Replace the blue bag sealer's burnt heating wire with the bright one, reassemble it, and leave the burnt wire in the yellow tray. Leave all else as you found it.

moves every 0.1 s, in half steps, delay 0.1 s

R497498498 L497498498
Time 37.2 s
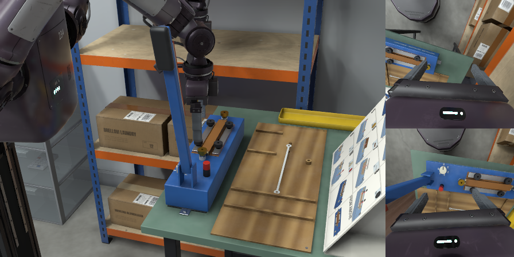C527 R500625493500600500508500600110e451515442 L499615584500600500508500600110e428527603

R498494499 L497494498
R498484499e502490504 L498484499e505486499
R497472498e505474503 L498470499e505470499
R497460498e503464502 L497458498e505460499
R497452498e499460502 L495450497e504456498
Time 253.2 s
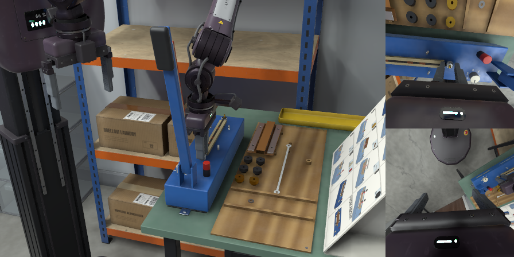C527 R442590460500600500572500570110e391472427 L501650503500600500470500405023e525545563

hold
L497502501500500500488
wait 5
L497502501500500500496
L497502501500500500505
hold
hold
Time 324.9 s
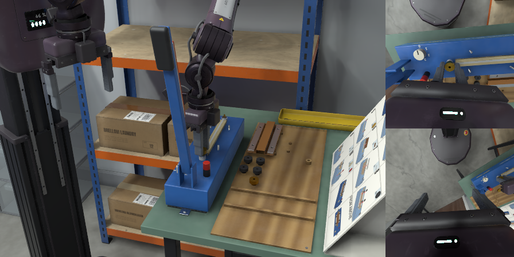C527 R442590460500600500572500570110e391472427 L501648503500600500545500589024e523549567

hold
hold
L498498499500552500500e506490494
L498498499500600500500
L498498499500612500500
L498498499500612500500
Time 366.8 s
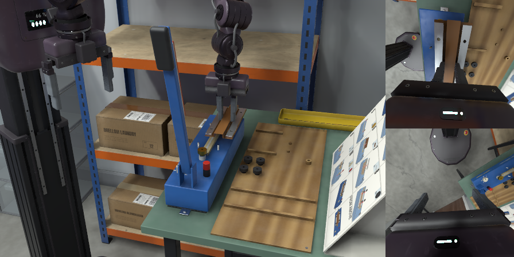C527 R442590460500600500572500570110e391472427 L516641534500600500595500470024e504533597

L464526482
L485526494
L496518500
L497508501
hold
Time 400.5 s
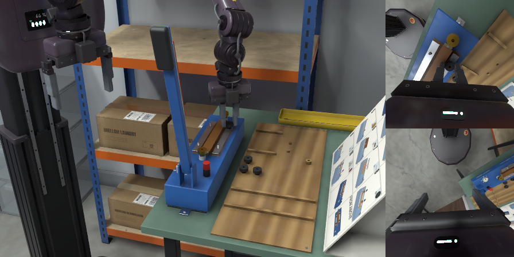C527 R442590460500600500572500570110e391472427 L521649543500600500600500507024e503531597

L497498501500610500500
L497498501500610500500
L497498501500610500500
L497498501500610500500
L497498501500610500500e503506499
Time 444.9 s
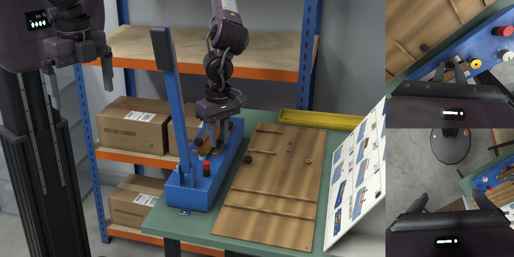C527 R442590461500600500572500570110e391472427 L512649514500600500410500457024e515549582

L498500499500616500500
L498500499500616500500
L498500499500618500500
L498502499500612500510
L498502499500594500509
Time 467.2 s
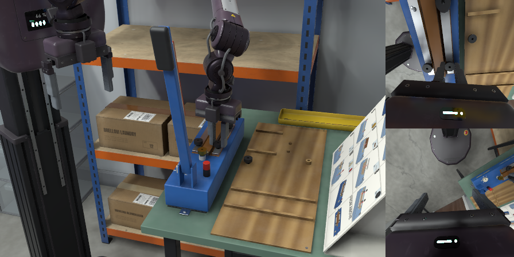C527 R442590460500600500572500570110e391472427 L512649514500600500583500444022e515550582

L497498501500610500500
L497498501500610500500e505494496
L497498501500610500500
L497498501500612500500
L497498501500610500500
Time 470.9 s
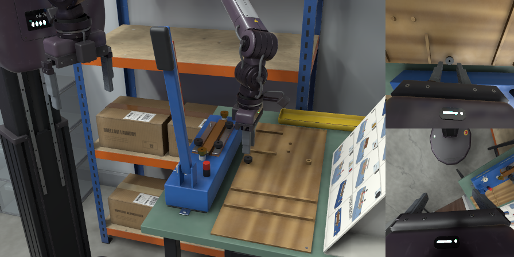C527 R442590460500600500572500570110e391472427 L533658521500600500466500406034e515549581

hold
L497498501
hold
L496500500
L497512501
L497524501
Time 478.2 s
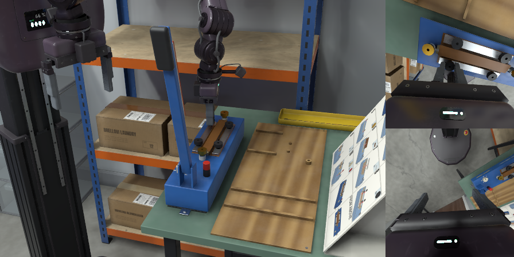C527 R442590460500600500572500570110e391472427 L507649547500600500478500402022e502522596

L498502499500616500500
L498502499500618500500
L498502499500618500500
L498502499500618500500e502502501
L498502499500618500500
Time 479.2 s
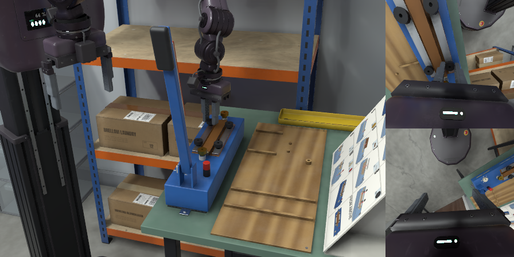C527 R442590460500600500572500570110e391472427 L508649547500600500424500565022e504521594

L497500501500418500500
L496498500498394499500
L496498500498386499500
L497498501500384500500e493510508
L497498501500384500500
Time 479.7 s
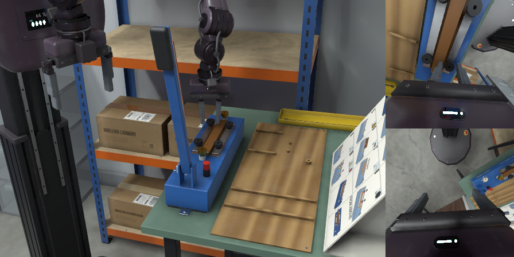C527 R442590460500600500572500570110e391472427 L507649547500600499400500493033e504521595

L498498499500384500500
L497498501500384500500
L497498501500384500500
L498498499500384500500
L498498499500384500500
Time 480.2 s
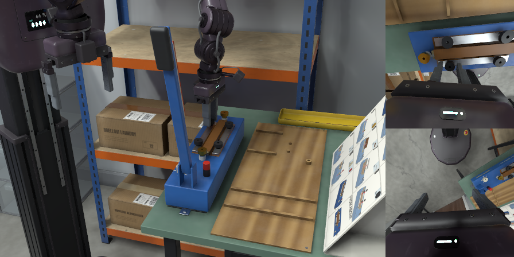C527 R442590460500600500572500570110e391472427 L507649547500600500464500407033e502522596

L497498501500384500500
L497498501502384501500
L497498501502384501500
L497498501501386498500
L497498501501384498500
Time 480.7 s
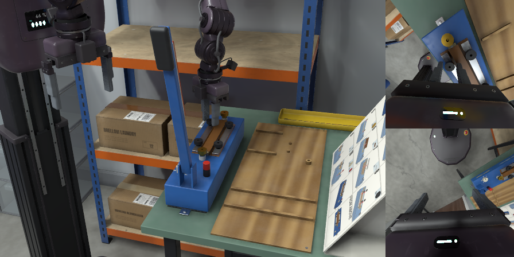C527 R442590460500600500572500570110e391472427 L507649547499600500568500427033e502523597

L497498498500384500500e497508505
L497500498500384500500
L498500499500384500500
L497498501500384500500
L497498501500384500500
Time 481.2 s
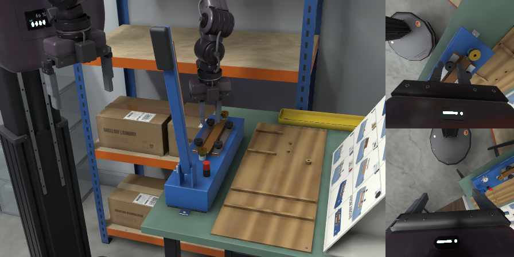C527 R442590461500600500572500570110e391472427 L507649547500600500596500530033e501524597

L497498501500384500500
L497498501500384500480
L497498501500384500500e494506506
L497498501500392500500
L498498499500434500500
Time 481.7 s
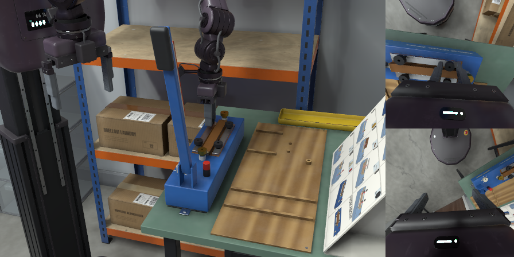C527 R442590460500600500572500570110e391472427 L507649547500600500515500599033e501524598

L496498500500478500500
hold
hold
hold
hold
L497498501500550500500
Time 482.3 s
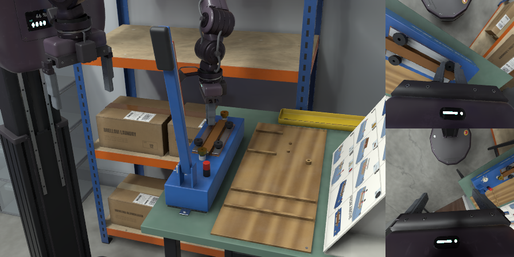C527 R442590460500600500572500570110e391472427 L508649547500600500485500599022e500525598

L497498501500600500500
L497498501500614500500
L497498501500616500500
L497498501500616500500
L497498501500616500500
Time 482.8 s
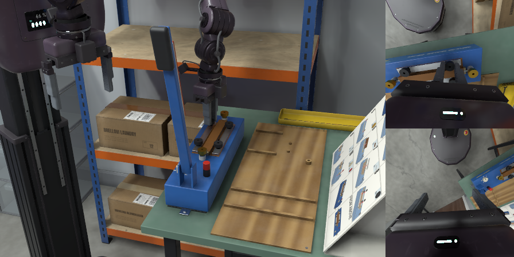C527 R442590460500600500572500570110e391472427 L508649547500600500563500578022e501524598

L497498501500616500500e499504502
L497498501500616500500
L497498501500616500500
L497498501500616500500
L497498501500616500500
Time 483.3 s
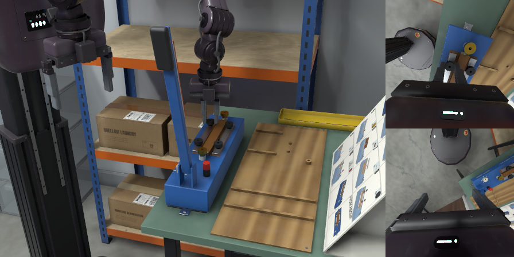C527 R442590460500600500572500570110e391472427 L507649547500600500597500477022e501524597

L497498501500616500500
L497498501500616500500
L497498501500618500500
L497498501500616500500
L497498501500616500500
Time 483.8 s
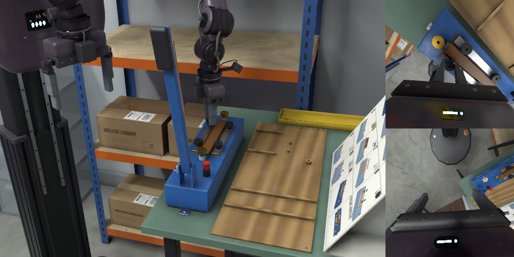C527 R442590460500600500572500570110e391472427 L507649547500600500521500402022e502522596

L497498501500616500500e500502500
L497498501500616500500
L497498501500616500500
L497498501500616500500
L497498501500616500500
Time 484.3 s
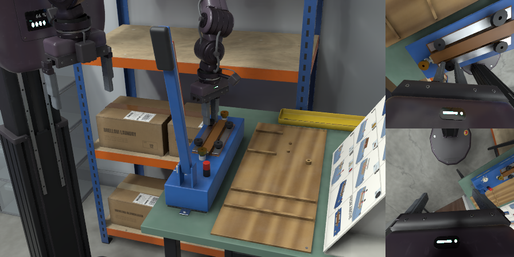C527 R442590461500600500572500570110e391472427 L507649547500600500421500438022e503522596

L497498501500616500500
L497498501500618500500
L497498501500612500511
L497498501500594500500e500506500
L497498501500566500500
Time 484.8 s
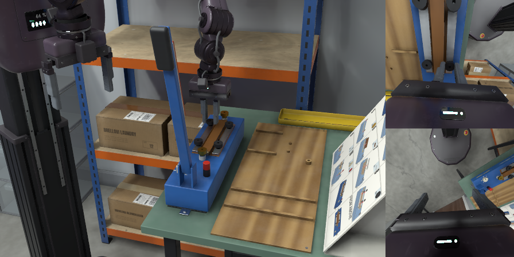C527 R442590460500600500572500570110e391472427 L508649547500600500410500543022e504520594

L497498501500510500500
L497498501500456500500
L497498498500418500500
L498498499500394500500
L497500501500386500500
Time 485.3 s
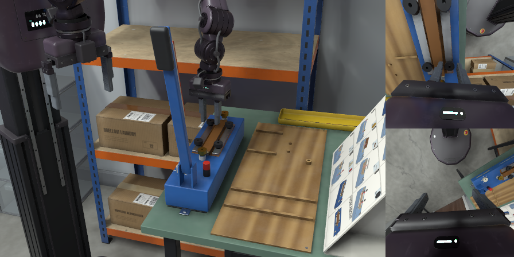C527 R442590461500600500572500570110e391472427 L507649547500600500407500536033e503521595

L497500501500384500500
L497498501500384500500
L497498501500384500500
L498498499501384498500
L498498499501384498500
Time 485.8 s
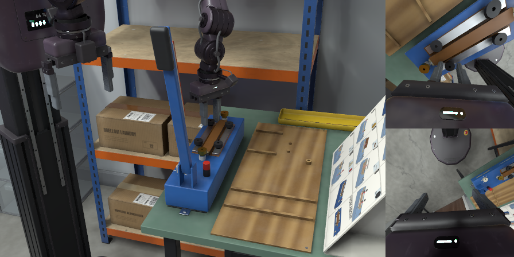C527 R442590460500600500572500570110e391472427 L507649547500600500426499432033e503521595

L496498500500384500500e494512506
L496498500500384500500
L497498501500384500500
L497498501500384500500
L498500499500384500500
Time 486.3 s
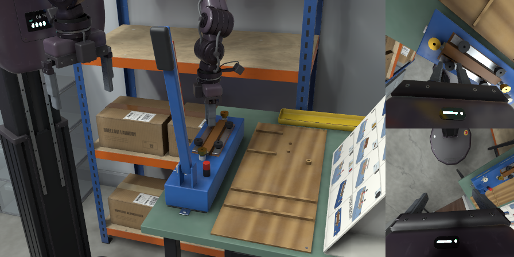C527 R442590461500600500572500570110e390472427 L507649547500600500529500404033e502523597

L498500499500384500500
L497498501500384500500
L497498501500384500500
L497498501500384500500
L497498501500384500500
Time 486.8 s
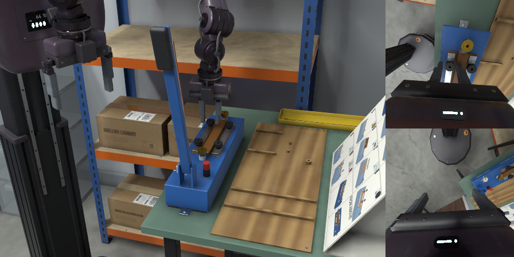C527 R442590460500600500572500570110e390472427 L507649547500600500599500485033e501523597

L498498499500384500500
L498498499500384500500
L497498501500384500500e494510506
L497500501500384500480
L497498501500384500500
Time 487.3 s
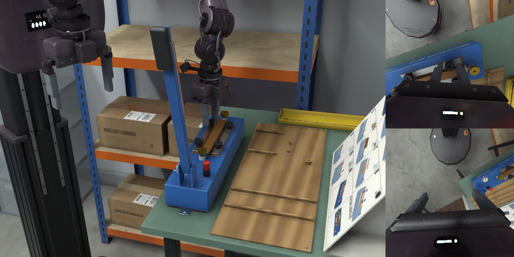C527 R442590460500600500572500570110e390472427 L507649547500600500557500582033e501524598

L496498500500392500500
L497498498500434500500
L498500499500478500500
hold
hold
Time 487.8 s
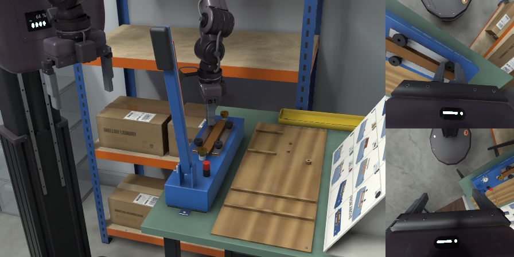C527 R442590460500600500572500570110e390472427 L507649547500600500485500599023e500525598

hold
hold
L497500501500550500500
L497500501500600500500
L497500501500616500500
L497500501500616500500
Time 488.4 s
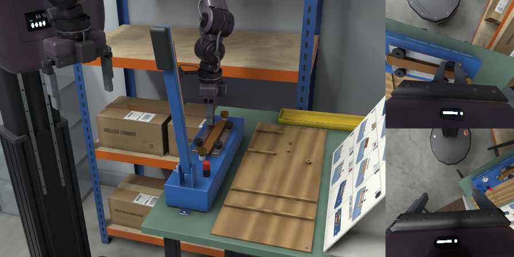C527 R442590460500600500572500570110e390472427 L507649547500600500523500597022e501524598

L498500499500616500500
L498500499500616500500
L498500499500616500500e502502501
L498500499498616499500
L498500499498616499500
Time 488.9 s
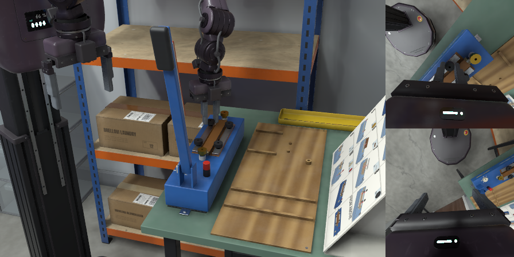C527 R442590460500600500572500570110e391472427 L507649547500600500598500522022e501524597

L496500500500616500500
L496500500500616500500
L496498500500616500500
L496498500500616500500
L496500500500618500500e499504502
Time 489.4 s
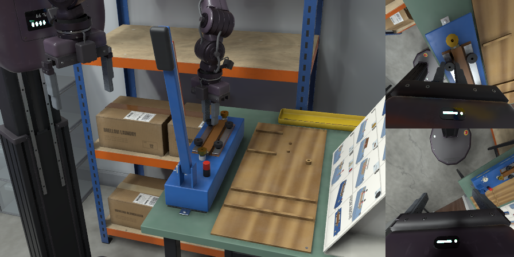C527 R442590460500600500572500570110e391472427 L508649547500600500562500422022e502523596

L496498500500618500500
L496498500500616500500
L496498500500616500500
L496498500500616500500
L496500500500616500500
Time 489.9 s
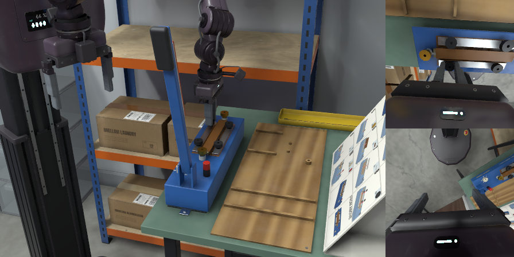C527 R442590460500600500572500570110e390472427 L508649547500600500456500410022e502522596

L497500501499616502500
L497500501499616502500
L497498501500616500500
L497498501500616500500
L497498501500612500511e500506500
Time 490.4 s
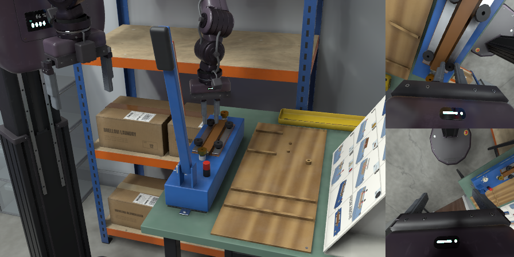C527 R442590460500600500572500570110e390472427 L507649547500600500400500501022e503521595

L497498501500594500500
L497498501500566500500
L497498501500510500500
L497498501500456500500
L497498501500418500500
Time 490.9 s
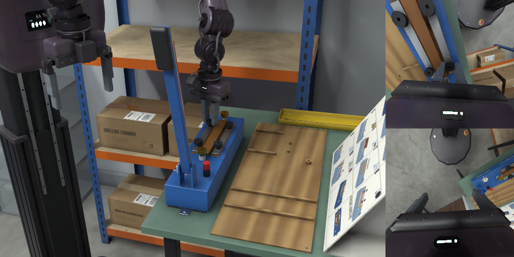C527 R442590460500600500572500570110e391472427 L507649547500600500422500563022e503521595

L497498501500394500500
L497498501500384500500
L497500501500384500500
L497500501500384500500
L498498499500384500500
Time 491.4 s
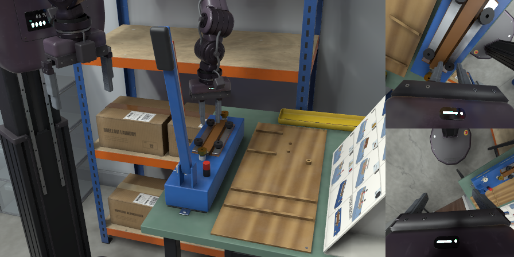C527 R442590461500600500572500570110e391472427 L507649547500600500404500471033e503521595

L498498499501384498500
L497498501501384498500
L497498501500384500500
L497498501500384500500e497508505
L498498499500384500500
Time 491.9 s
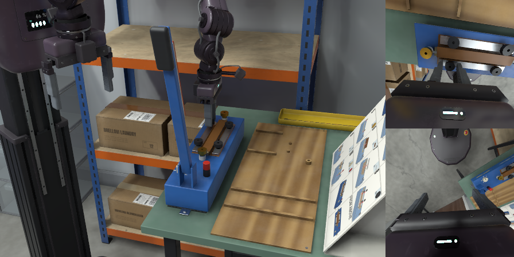C527 R442590460500600500572500570110e391472427 L507649547500600500485500401033e503522596

L498500499500384500500
L496500500500384500500
L496498500500384500500
L497498501500384500500
L497498501500384500500
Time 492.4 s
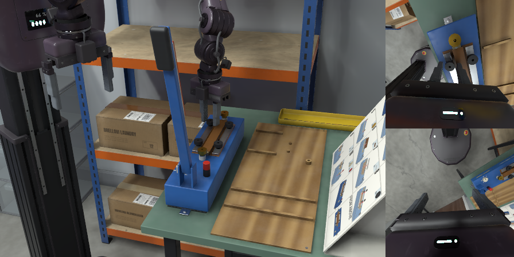C527 R442590460500600500572500570110e391472427 L507649547500600500583500444033e502523597

L497498501500384500500e494508506
L498498499500384500500
L498498499500384500500
L497500501500384500500
L497500501500384500500
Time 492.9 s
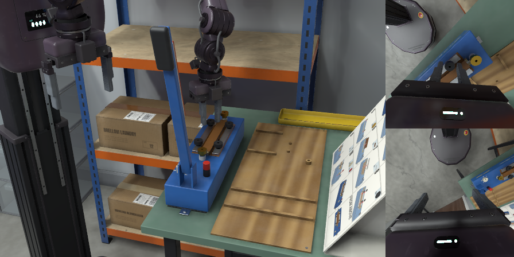C527 R442590461500600500572500570110e391472427 L507649547500600500587500550033e501524598

L497498501500384500480
L497498501500384500500
L498498499500394500500
L498498499500434500500
hold
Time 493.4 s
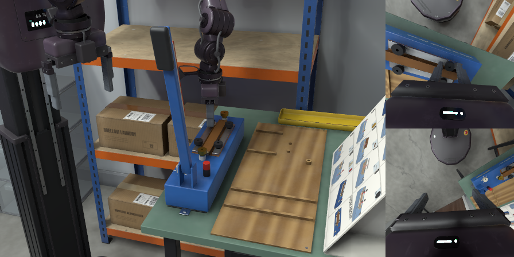C527 R442590460500600500572500570110e391472427 L508649547500600500495500600033e501524598

L496498500500496500500
hold
hold
hold
hold
L496498500500550500500
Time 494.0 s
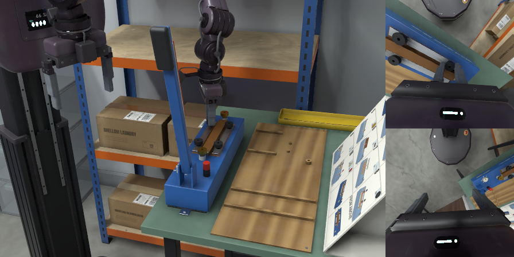C527 R442590460500600500572500570110e391472427 L508649547500600500485500599024e501524598

L496500500500600500500e499504502
L496500500500616500500
L496498500500616500500
L496498500500616500500
L497500501500618500500
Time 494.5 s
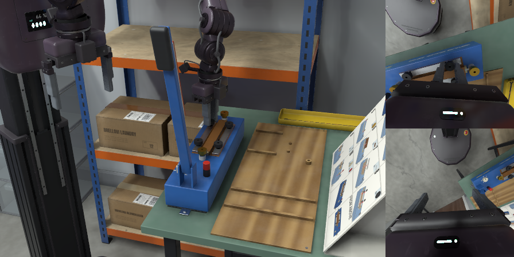C527 R442590460500600500572500570110e390472427 L508649547500600500571500571024e501524598

L497498501500618500500
L497498501500616500500
L497498501500616500500
L497498501500616500500
L497498501500616500500e499504502
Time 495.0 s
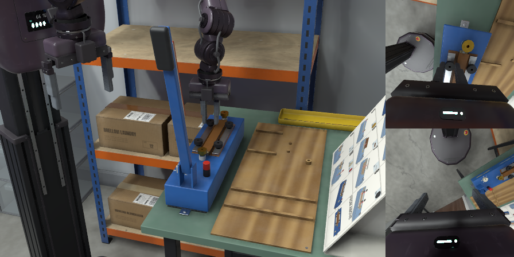C527 R442590460500600500572500570110e390472427 L507649547500600500594500466024e502523597

L497498501500616500500
L497498501500616500500
L497498501500616500500
L497498501500616500500
L497498501500616500500
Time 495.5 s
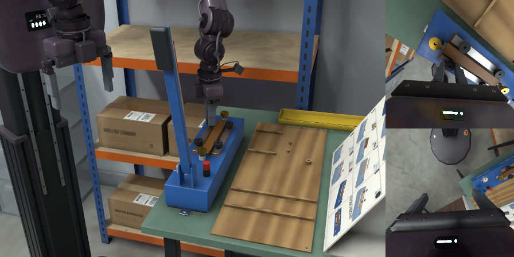C527 R442590460500600500572500570110e390472427 L507649547500600500510500401024e502523596

L497498501500616500500
L497498501500616500500
L497498501500616500500
L498500499500616500500
L498498499500616500500e503502499
